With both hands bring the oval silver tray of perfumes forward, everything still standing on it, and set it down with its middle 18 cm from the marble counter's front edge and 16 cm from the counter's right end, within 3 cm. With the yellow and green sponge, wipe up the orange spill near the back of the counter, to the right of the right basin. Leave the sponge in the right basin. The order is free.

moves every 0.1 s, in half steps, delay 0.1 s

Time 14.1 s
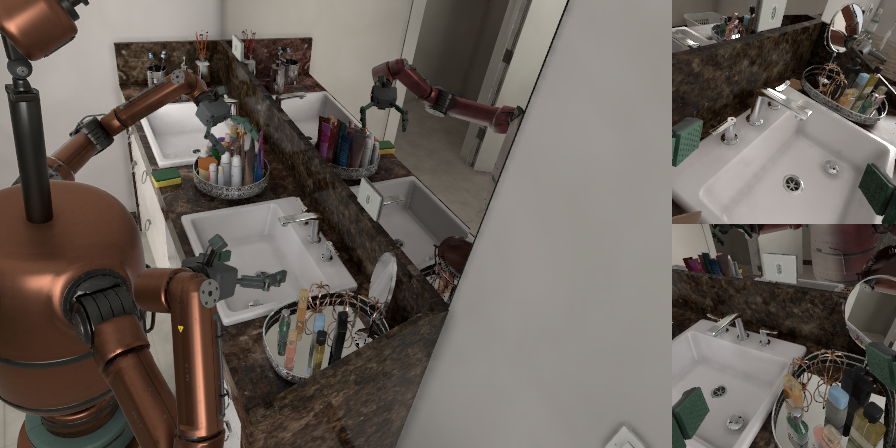C538 R483695449552541575585483450138e469735349 L453714608570543443438498422138e333723610

hold
R500502500e505504505 L500498500
R500510500e515516514 L498496500e501504502
R502522500e523528522 Le503510505
R501534502e527540525 Le506518508
R501538502e527544525 Le508522510
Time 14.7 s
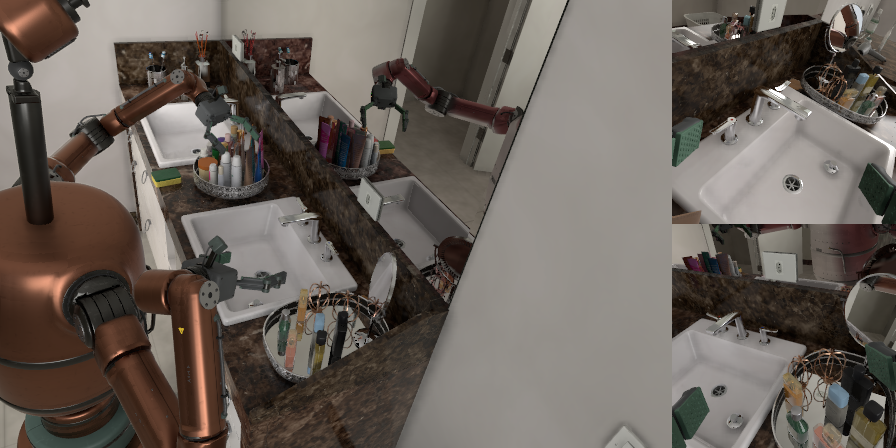C538 R483696449552541575585483450138e471738351 L453713608570543443438497421138e334723611

R500540500e527546525 Le510522511
R499538498e525546525 L500498498e508522510
R499536498e523540522 Le508520508
R498528500e520530519 L500500500
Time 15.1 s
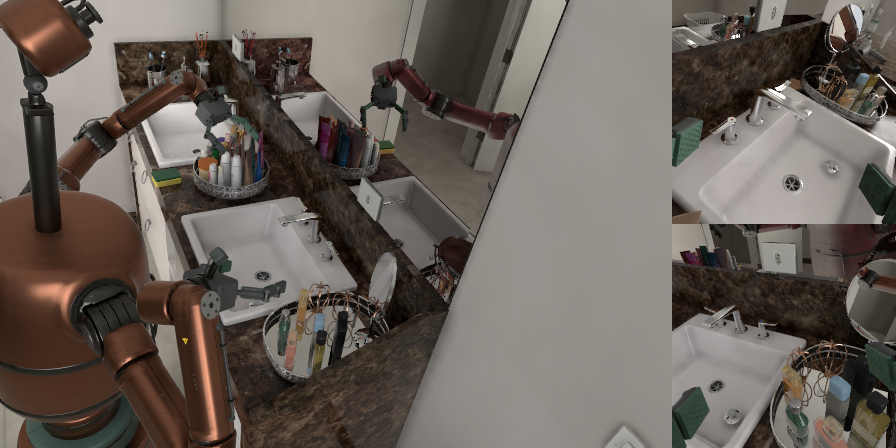C538 R483704449552541575585483450138e476746355 L453713608570543443438497421138e335727613

R498516500e519518517
Re513508513
hold
hold
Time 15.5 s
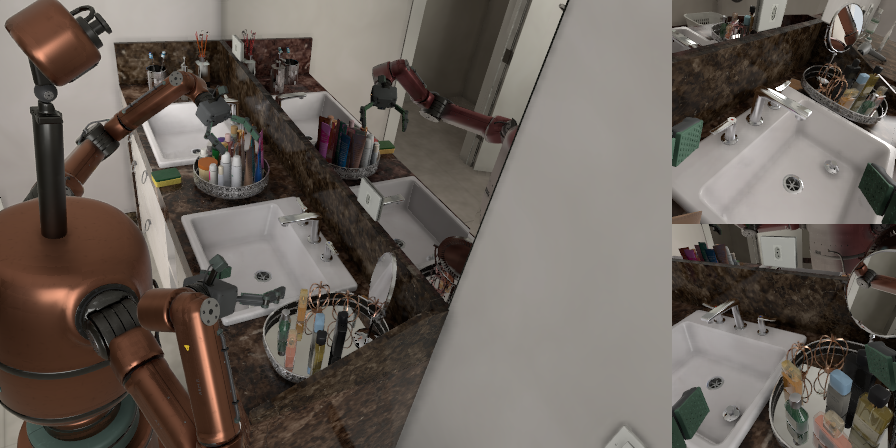C538 R483707449552540575585483450138e479751359 L453713608570543443438497421138e336729614

hold
hold
hold
R499500496501498506489 L505500497507500498489
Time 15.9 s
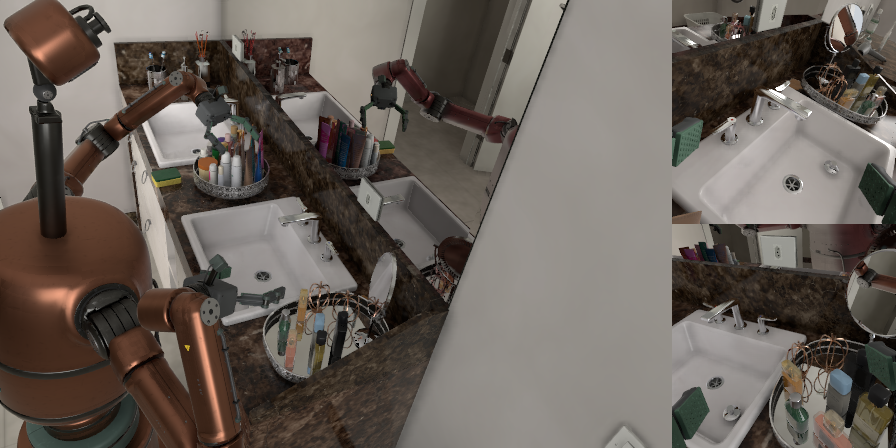C538 R483707449552541575585483450138e479751359 L453713608570543443438497421138e336729613

R501500494501496513478 L512500495515500496478
R504502491501494521500 L521500491531500493500
R505502489502494525472 L530500487541502491471
R503504486505494530500 L539500483557504487500
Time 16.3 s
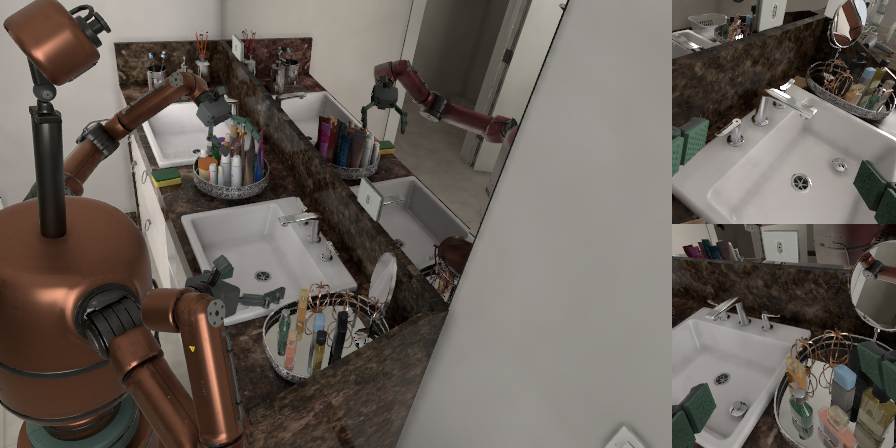C538 R483707448547544577587490452120e479751359 L456714607571547448438508422123e337728614

R504506484508494533477 L548500479570506482476
R504508483510496535500 L555500476581508479500
R504510483512500536484 L560500473586510478483
R502510482514502536500 L562498472586510476500
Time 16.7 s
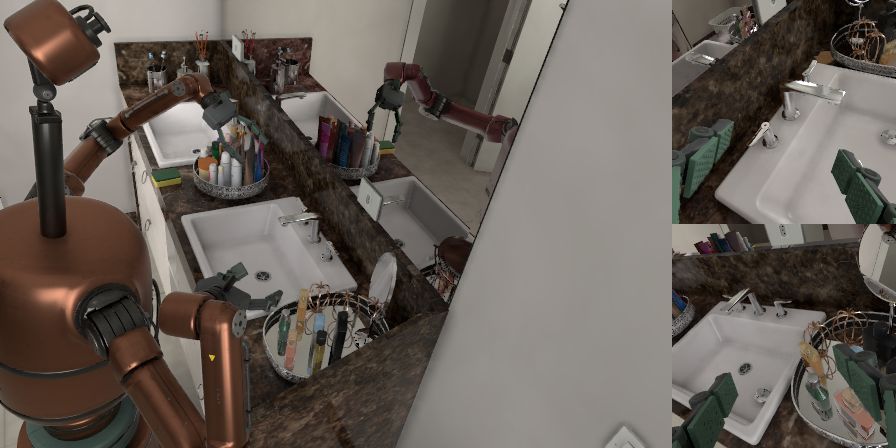C538 R484709446534549580589511455092e477755359 L464714604575557468438546436094e341725614

R502512482514504534481 L562498472586512476481
R503512480514508534500 L560498471587514474500
R503512480513510532484 L559496469587516474485
R503510480513512532500 L557498469585518473500
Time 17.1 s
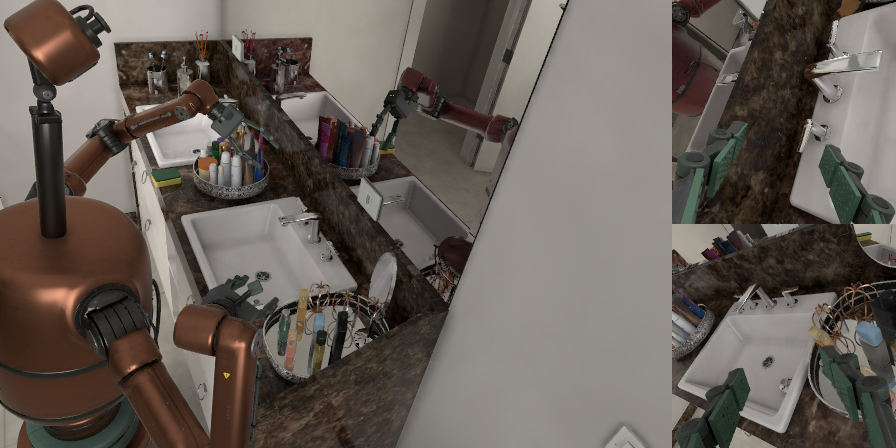C538 R485710443527548583584531455070e474760359 L474714600581557490442576469072e345725614

R505510481511514531481e466518479 L555496468585518473482
R505512481509516531500e463512475 L556496466585518473500
R505512481507518529485 L552494463585518473482
R505512481506520526500 L551494461584520475500
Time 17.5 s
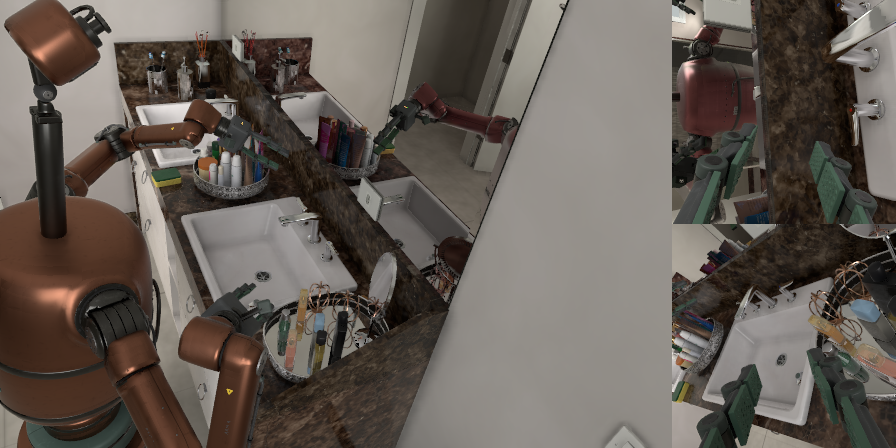C538 R485713439524548584570551451047e468764355 L485713593590542509457587525048e353730613

R507512481502522525481 L548496462584520475484
R507514481500522525500 L547498460586520476500
R507512481497524522486 L543498459586520476483e521538491
R508512483495524519500 L541498458586520476500e519534490
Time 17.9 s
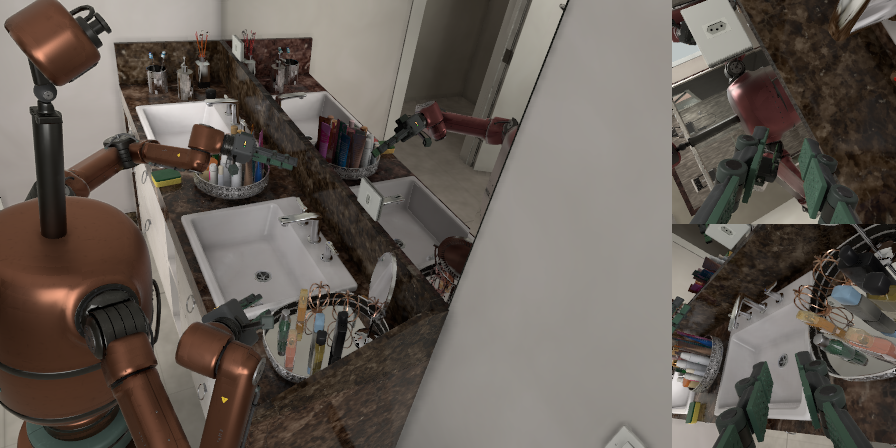C538 R486715436527550582557561445025e465764353 L493713587596525514472570566029e357735611

R510512484493524519500e472468464 L539498456586520478500
R510514484492524517500e461456458 L538500454588520478500
R512514484488526516500e465450457 L536500451587522480500
R513514487485526513500 L535500451587522480500
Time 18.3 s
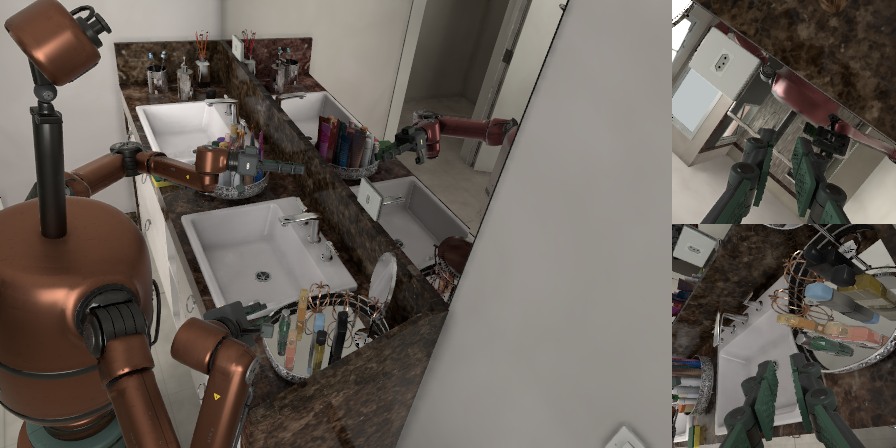C538 R489717432533557575538565434016e458757345 L501712578600503509491523597020e361741609

R514514491483524512500 L533502450589522482500
R514514491481522512500 L534508446588524484500
R516514492481522510500 L534510444590524485500
R516516492480522507500 L534512442588524486500
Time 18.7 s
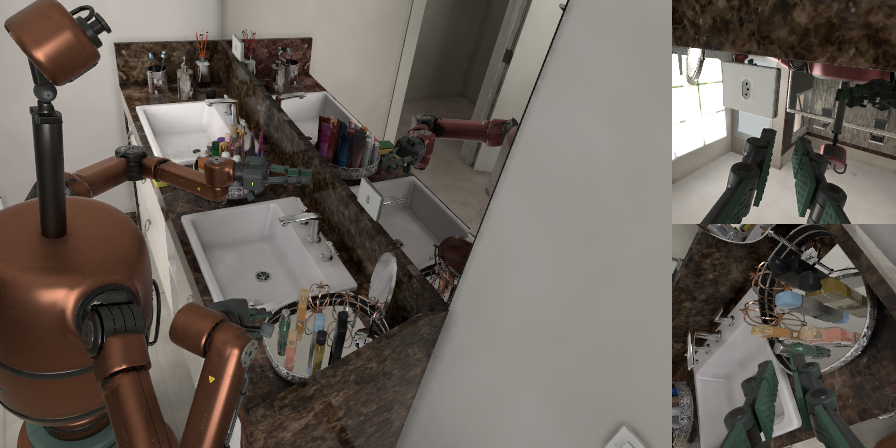C538 R491720431538566565525560424016e458750342 L507713570600492496502476597020e364742608

R518516494478522507500e498428483 L533516442587524488500
R517518496476520506500e494420482 L533518438587526490500
R519518496474518506500e497420485 L533522438589526491500
R519518496474516504500 L534524436589528491500
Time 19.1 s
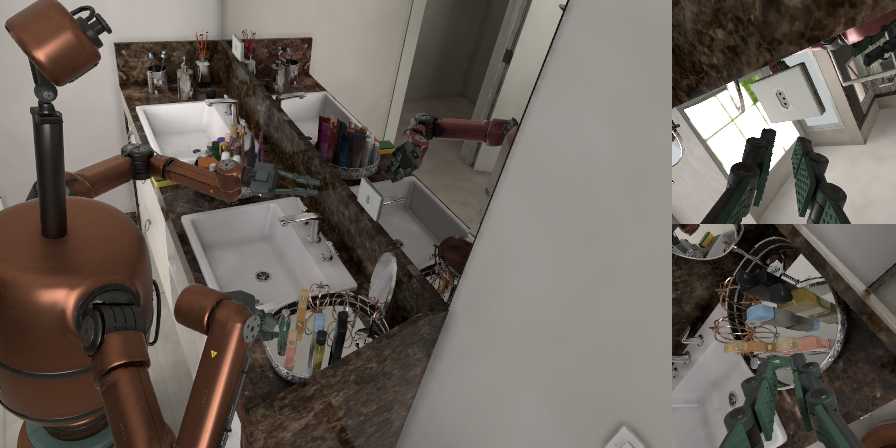C538 R494723430542576550511550414016e458738340 L513716560597492477511429570020e369739608

R523520499474514504500 L534530436588528493500
R523522499474514504500 L534532436586528492500
R522522501475512502500 L532534436586528492500
R522522501475510500500 L532538436586528494500
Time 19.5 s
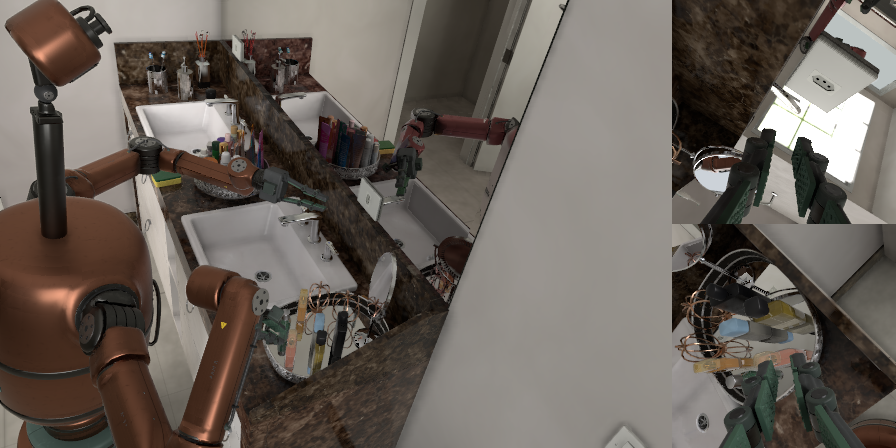C538 R498726429544583533502536407016e461725340 L519721549591504460514403521020e377730606

R522522503477508501500 L533540438588526494500
R524524504477508501500 L533544438588526494500
R524524504479508501500 L533546440588528494500
R526524504479506501500 L533550442586528494500
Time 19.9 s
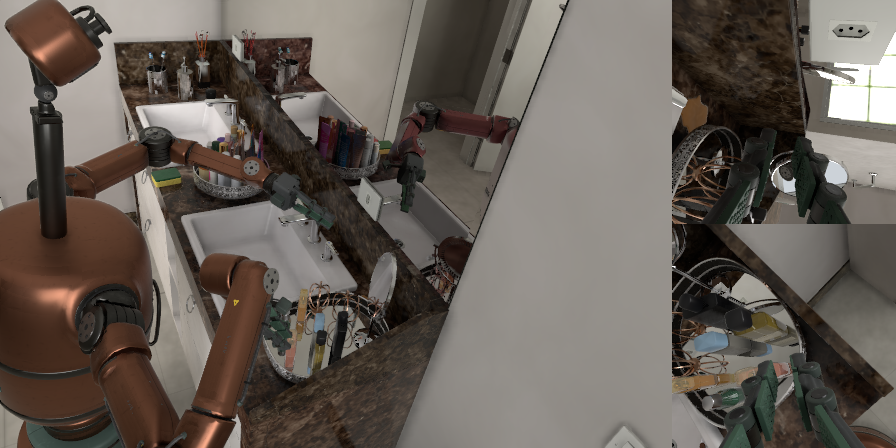C538 R502730430545588518496522403016e465716343 L525728537585524453508406467020e388718600

R525524506482504500500 L532550444586528494500
R523526506484502500500 L532550446585528496500
R521524505486502499500 L529548447583528495500
R519522505488502499500 L526544453577526496500
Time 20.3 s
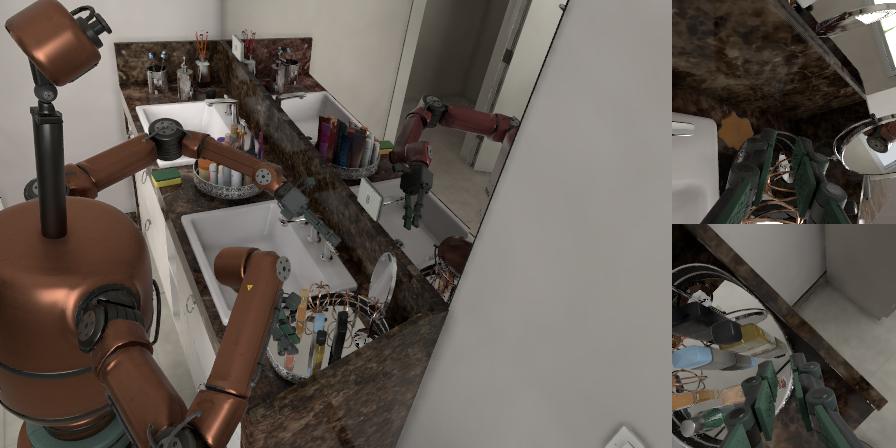C538 R507735431545589506493510401016e468709347 L531737527578545456495435424020e400705591

R519520505488502499500 L522542458571524495500
R515518506490500500500 L521534466561520496500
R513514505 L517528471552516496500
R510510502496500499500 L513522479542512498500
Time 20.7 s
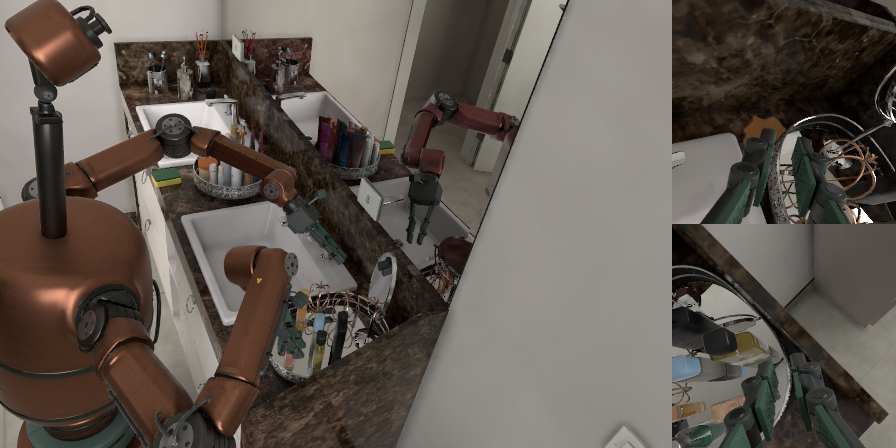C538 R510739432545589498492503400016e471704350 L536745519574560468480475405020e409695578

R508508502 L508516483533510498500
R504506501498500500500 L505512489523508499500
R503504503 L504508491516506500500
hold
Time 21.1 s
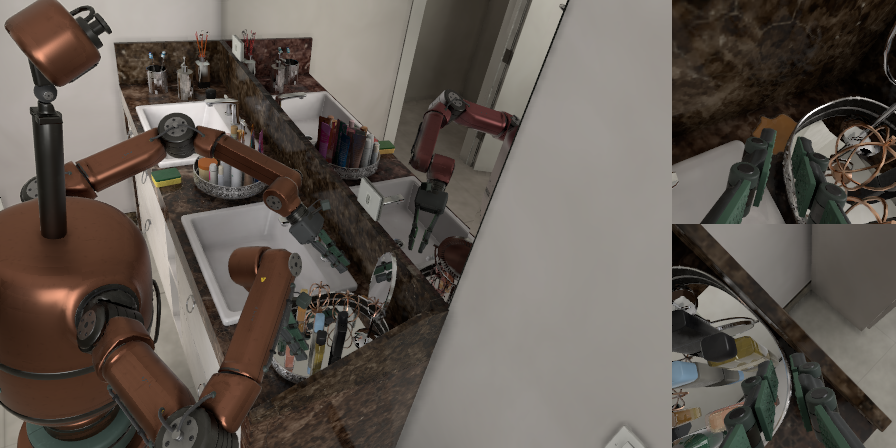C538 R512741432545589497491501400016e472703351 L538748516573565477473496404020e413690570

hold
hold
hold
hold
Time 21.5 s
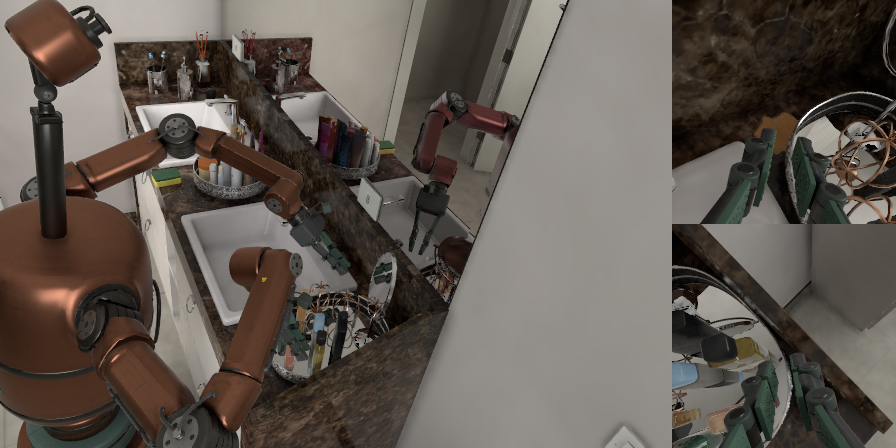C538 R512741432545589497492500400016e472703351 L538749516572566479472500404020e414689568

hold
L498498500
R498500500498500500500
hold
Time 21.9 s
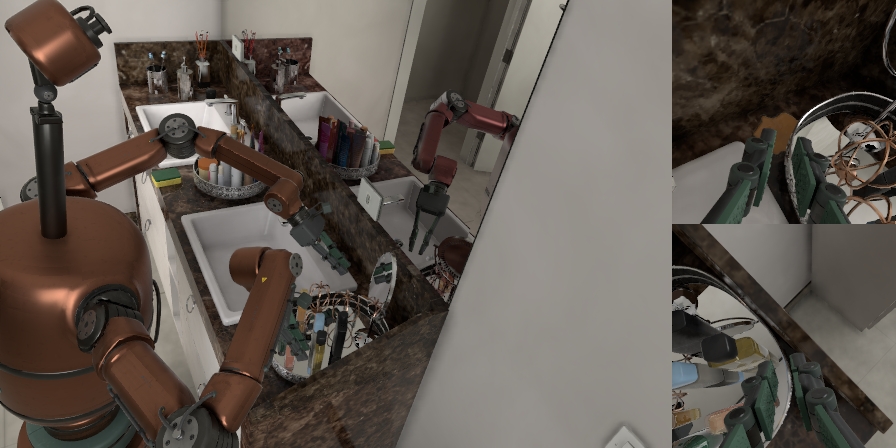C538 R512741432545589497492501400016e472703351 L538749515572566479472500404020e414689568

hold
hold
R501510502502504507500 L511508490
R503526503503508515500 L524520479501498504500
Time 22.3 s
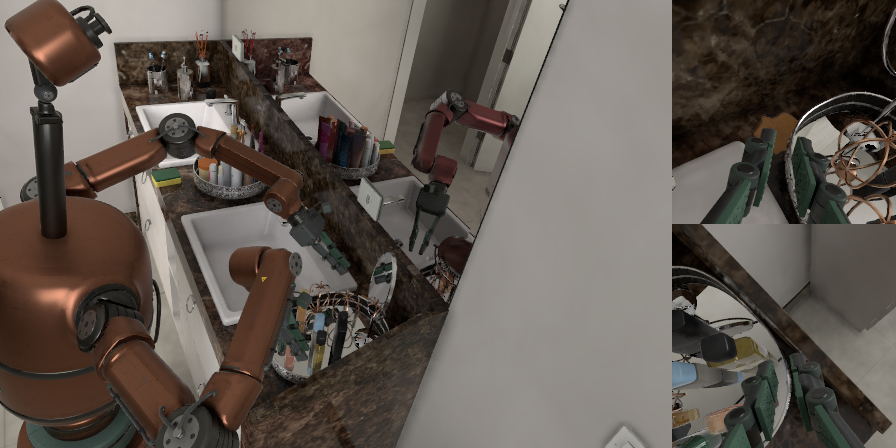C538 R512741432545589496492500400016e472703351 L538749515572566479472500404020e414689568

R507544506505512524500 L541534465502496509500
R509558504504514528500 L551544461504496509500
R505570503503512523500 L545552466502496507500
R501576502502508517500 L530554476503496505500
